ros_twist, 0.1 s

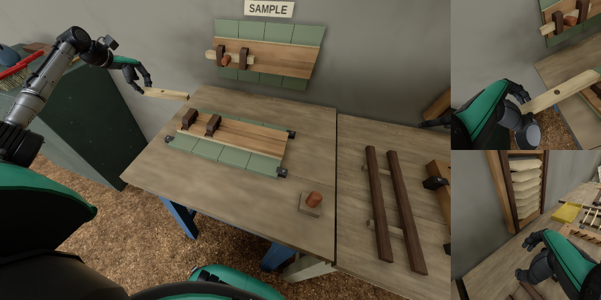R 639 -339 143, 58 27 -77, 42 -91 0, 48, tips 15 15 125, 24 78 125, 6 78 125, -10 40 66, -21 39 59. L 563 544 123, 0 -23 -97, -100 -5 1, 20, tips 15 -30 124, 24 -65 125, 6 -65 125, -10 -42 56, -22 -42 51. Base. Head 22 44. Camera 122 31 468, 59 27 -77, 37 -93 -4

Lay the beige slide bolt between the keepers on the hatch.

right_twist: {linear: {x: 0.000, y: 0.000, z: 0.000}, angular: {x: 0.00, y: 0.00, z: 0.00}}
right_gripper: {position: 0.048}
right_thumb: {thumb_x: 0.000, thumb_y: 0.000, thumb_z: 0.000}
right_index: {index_x: 0.000, index_y: 0.000, index_z: 0.000}
right_middle: {middle_x: 0.000, middle_y: 0.000, middle_z: 0.000}
right_ring: {ring_x: 0.000, ring_y: 0.000, ring_z: 0.000}
right_little: {little_x: 0.000, little_y: 0.000, little_z: 0.000}
left_twist: {linear: {x: -0.059, y: 0.066, z: -0.146}, angular: {x: 0.02, y: -0.06, z: -0.14}}
left_gripper: {position: 0.005}
left_thumb: {thumb_x: 0.000, thumb_y: 0.000, thumb_z: 0.000}
left_index: {index_x: 0.000, index_y: 0.000, index_z: 0.000}
left_middle: {middle_x: 0.000, middle_y: 0.000, middle_z: 0.000}
left_ring: {ring_x: 0.000, ring_y: 0.000, ring_z: 0.000}
left_little: {little_x: 0.000, little_y: 0.000, little_z: 0.000}
cmd_vel: {linear: {x: 0.000, y: 0.000}, angular: {z: 0.00}}
head: {pan: 0.00, tilt: 0.00}
